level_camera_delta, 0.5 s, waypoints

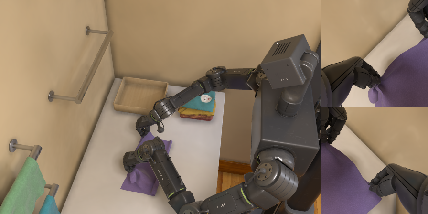R -77 1242 940, 1 100 0, -99 1 14, 0, tips 12 37 103, 18 43 106, 3 41 105, -11 38 102, -24 40 91. L -117 1242 775, 0 100 0, 97 0 -25, 0, tips 14 -36 105, 19 -45 106, 3 -41 106, -11 -38 103, -23 -40 92. Base. Camera 2121, 0 75 67, 100 0 0

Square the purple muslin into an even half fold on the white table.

R590422484497496479501t505530482i497481490m501490494r500500500l500500500 L592422481495505480500t501481493i497512495m501505497r500500500l500500500 B500500500
